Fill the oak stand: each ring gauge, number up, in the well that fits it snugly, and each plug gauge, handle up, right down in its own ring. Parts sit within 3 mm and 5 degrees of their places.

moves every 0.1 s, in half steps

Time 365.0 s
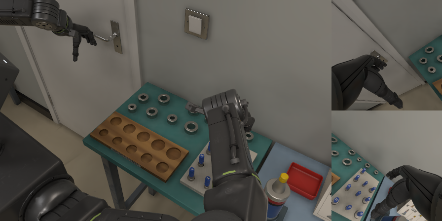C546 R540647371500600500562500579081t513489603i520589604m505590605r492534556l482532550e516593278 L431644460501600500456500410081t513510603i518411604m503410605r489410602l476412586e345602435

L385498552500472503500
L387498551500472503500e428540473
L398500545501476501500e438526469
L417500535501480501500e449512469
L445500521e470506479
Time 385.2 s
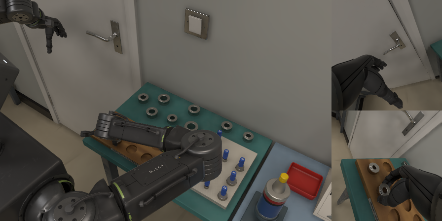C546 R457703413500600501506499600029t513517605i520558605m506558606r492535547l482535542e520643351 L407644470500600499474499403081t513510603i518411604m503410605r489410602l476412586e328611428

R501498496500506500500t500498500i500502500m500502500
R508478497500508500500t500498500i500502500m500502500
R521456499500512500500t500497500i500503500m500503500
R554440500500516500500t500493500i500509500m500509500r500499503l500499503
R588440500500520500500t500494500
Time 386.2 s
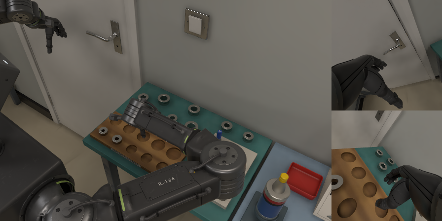C546 R486691414499600501530500595048t512509605i520569606m506569606r492534554l482533547e529634334 L407644470500600499474499403081t513510603i518411604m503410605r489410602l476412586e328611428

R639490500501524499500e518492442
R639490500501526499500l500500501e514490449
R637490501500526497500l500500501
R637490501499526499500l500500502
R639488503500524500500
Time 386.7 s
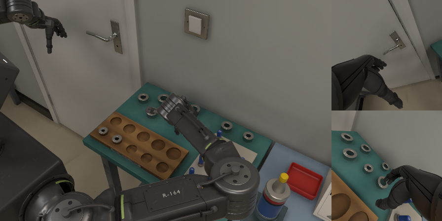C546 R515689415500600500546500589048t512509605i520569606m506569606r492534555l482533549e532633324 L407644470500600499474499403081t513510603i518411604m503410605r489410602l476412586e328611428

R639486503500524500500
R637488501501524499500
R637488501500524497500e499494501 Le501500501
R637490501500524497500
R636496503500524497500
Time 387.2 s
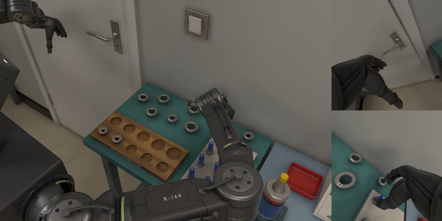C546 R545687416499600500561500579048t512509605i520569606m506569606r492534555l482533550e533632322 L407644470500600499474499403081t513510603i518411604m503410605r489410602l476412586e328611428

R634508501501524499500
R626534501501524499500
R609556501501524499500
R576572500500522497500
R545572500500518497500
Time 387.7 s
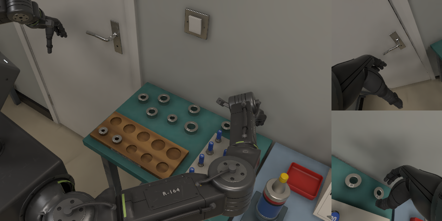C546 R570694416499600500573501568048t512509605i520569606m506569606r492534555l482533550e531637329 L407644470500600499474499403081t513510603i518411604m503410605r489410602l476412586e328611428

R517552500
R504528499
hold
hold
hold
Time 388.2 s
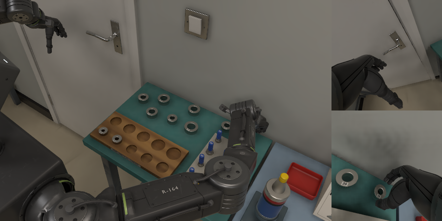C546 R572701416500600500576500564048t512509605i520569606m506569606r492534555l482533550e530641331 L407644470500600499474499403081t513510603i518411604m503410605r489410602l476412586e328611428

R497520500t500502500i500497500m500497500e496504510
R499536501500502500500t500505500i500495500m500494500
hold
R499514499t500504500i500495500m500494500
Rt500504500i500495500m500494500
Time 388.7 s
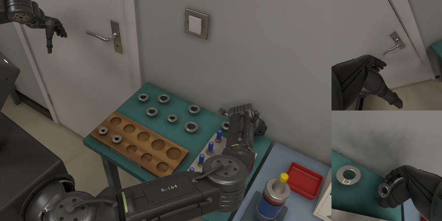C546 R572706417500600500577500564038t512513605i520564606m506563606r492534555l482533550e529642333 L407644470500600499474499403081t513510603i518411604m503410605r489410602l476412586e328611428

R497496497t500504500i500494500m500494500
Rt500505500i500494500m500494500
Rt500500499i500494500m500499499
Rt500505499i500498499m500497498
Rt501511498i499497499m499495498r500500499l500500499
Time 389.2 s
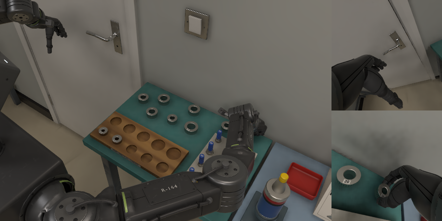C546 R572705417500600500577500564032t512514604i520558606m506559605r492534555l482533550e529642332 L407644470500600499474499403081t513510603i518411604m503410605r489410602l476412586e328611428

Rt501517497i499495498m499493498r500500497l500500498
R500494497t501515497l501500498
R497476497500498500500l501500498
R494450497i499493499m500492498r500500498l501500498
R477418494499496501500t501514497r500500498
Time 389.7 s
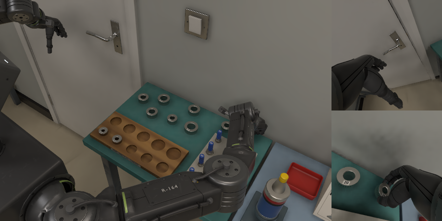C546 R572703417500600500577500564030t513516604i520559605m505559606r492534552l483533547e530641332 L407644470500600499474499403081t513510603i518411604m503410605r489410602l476412586e328611428

R456398493497494503500
R424404489497494503500t501516497i499492498m500491497r500500498l500500498e510446467
R398424486497494503500r500500498
R376458483497492503500r500500498l500500498
R367484480496492504500r500501498l500501498
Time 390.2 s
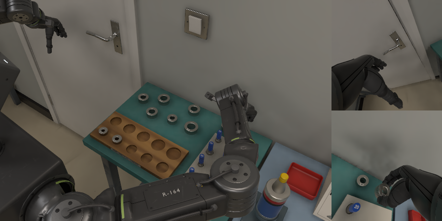C546 R556686415499600499574501567030t513516604i520558606m505558606r492534549l482533545e532631324 L407644470500600499474499403081t513510603i518411604m503410605r489410602l476412586e328611428

R363504482496492504500
R363512482496494504500
R360516482496494504500e499498507
R361518480497494506500r499501499l500501499e496498518
R360518482497492506500e493486527
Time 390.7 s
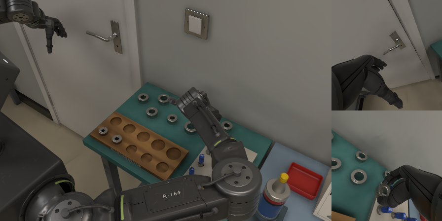C546 R528688411497600496571504571030t513516604i520558606m505558606r492535548l482534543e532631323 L407644470500600499474499403081t513510603i518411604m503410605r489410602l476412586e328611428

R360518482497492506500e487470541
R360518482497492503500e480448554
R360518482497492503500e472446568
R361518480496494504500e463440576
R361518480496494504500e453444586
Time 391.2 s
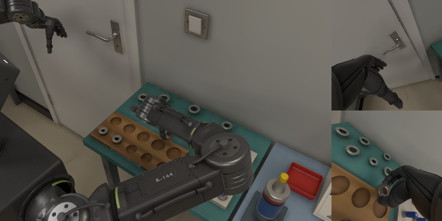C546 R499692408495600495567507574030t513516604i520558606m505558606r491535547l482535542e528622334 L407644470500600499474499403081t513510603i518411604m503410605r489410602l476412586e328611428

R363520479496494504500e441444593
R367524480497494503500e436458595
R385528482497494503500e438472585
R412528486497494503500e443482571
R448522490e460486545
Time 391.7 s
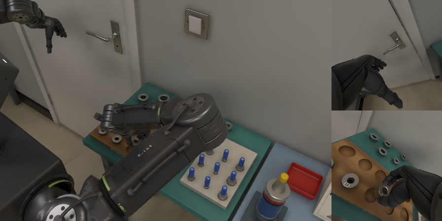C546 R475697405494600493564509576029t513516604i520558606m505558606r491535547l482535542e516614352 L407644470500600499474499403081t513510603i518411604m503410605r489410602l476412586e328611428

R476510493
hold
hold
Rt500516497m500492497r500501500
hold
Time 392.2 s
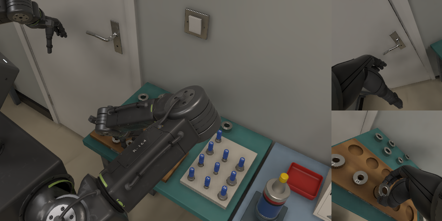C546 R470699404493599492563510577030t512516604i520558606m505558606r491535547l482535542e513612355 L407644470500600499474499403081t513510603i518411604m503410605r489410602l476412586e328611428

R501502499499502499500
R501510499499504496500
R501514499499506496500
R500512500
R500508500
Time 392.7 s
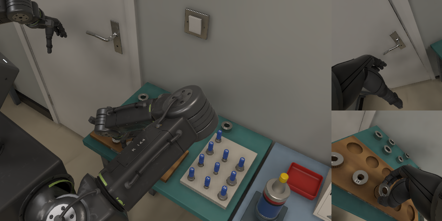C546 R470701404495599491565510575030t511516605i520558605m505559606r491536547l482535542e512614357 L407644470500600499474499403081t513510603i518411604m503410605r489410602l476412586e328611428

R504504501
R504504501504500496500
R501502499508500492500
R499504496514500489500
R497506494514500489500
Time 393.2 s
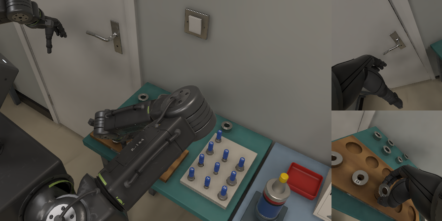C546 R471702405499600495565505576030t511515605i520557605m505558605r491536547l482535542e511615358 L407644470500600499474499403081t513510603i518411604m503410605r489410602l476412586e328611428

R497508494
R497508494504500496500
hold
R499502496
hold
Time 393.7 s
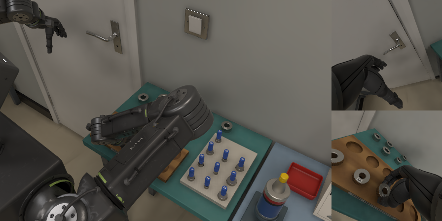C546 R470703404502600499565499576029t511516605i520557605m505558605r491536547l482535542e510616360 L407644470500600499474499403081t513510603i518411604m503410605r489410602l476412586e328611428

Rt503517496m500493498
hold
hold
R500502497501498499500t501508499i499496499m500496499
R500502497500496500500t499500500i500499500m500499500
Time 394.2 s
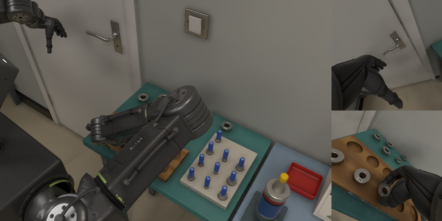C546 R470703404502600499565499576030t512516604i520558605m505559606r491536547l482535542e510616360 L407644470500600499474499403081t513510603i518411604m503410605r489410602l476412586e328611428

R500502497500494500500t499499500i500501500m500501500
R501498499500492500500t500498500i500501500m500501500
R506480503500486500500t500498500i500502500m500503500e506478486
R514460511501480501500t500497500i500503500m500503500e513462470
R538452533501470501500t500492500i500510500m500509500r500498502l500498502e524456453
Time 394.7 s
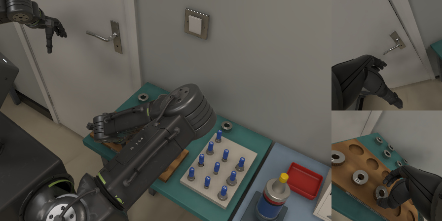C546 R471700406502600499558500582037t511512605i520561605m505562606r491536547l482535542e511614358 L407644470500600499474499403081t513510603i518411604m503410605r489410602l476412586e328611428

R561462555501462501500t501492500i500510500m500509500r500497503l500498504e533468445
R581480572501456501500t501497500r500499505l500499503e535488448
R588494579501452501500r500500504l501500505e540518455
R591504582501452501500r500500503e541540462
R592514583501452501500t500502500e534554477
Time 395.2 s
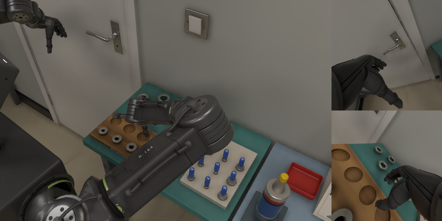C546 R487697421501600499529501596050t512507605i520570605m505571606r492534553l482533549e518612348 L407644470500600499474499403081t513510603i518411604m503410605r489410602l476412586e328611428

R592518583501452501500r500500502e525562489
R591518582501454501500l500500501e517568500
R579516574503460503500r500500502e507562510
R566512561504466501500e500550514
R544508538504478501500e496532516
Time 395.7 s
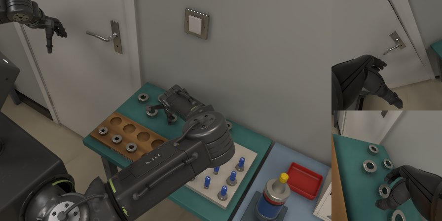C546 R504701437500600499499501600049t512508605i520570605m505571606r492534555l482533550e522624348 L407644470500600499474499403081t513510603i518411604m503410605r489410602l476412586e328611428

hold
hold
hold
hold
hold
R500518497t500504500i500495500m500495500
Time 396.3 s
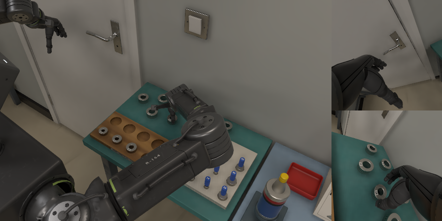C546 R506701439500600500496500600049t512508605i520570605m505571606r492534555l482533550e521626349 L407644470500600499474499403081t513510603i518411604m503410605r489410602l476412586e328611428

R499534499
Rt500504500i500495500m500494500
Rt500504500i500495500m500494500
R500500497t500504500i500495500m500494500
Rt500504500i500495500m500494500
